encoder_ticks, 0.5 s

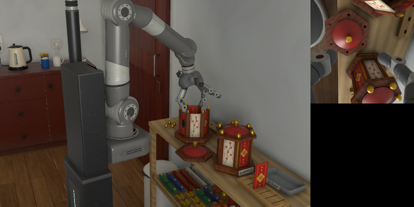R joints -14 -6 -8 130 -18 51 -1, 463 30 244, 21 -1 -98, 98 -7 21, 69, tips 0 -55 176, 30 123 159, 0 37 178, -30 123 159. Torso joints 746. Base. Camera -559 -1283 826, 49 81 -33, 85 -52 0
1890,1978,1960,3528,1847,2633,2038,69,0,-55,176,30,123,159,0,37,178,-30,123,159,746,0,0,2048

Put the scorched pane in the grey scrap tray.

1853,1992,2032,3519,1819,2575,2172,39,0,-34,176,30,125,157,0,27,178,-30,125,157,746,0,0,2048
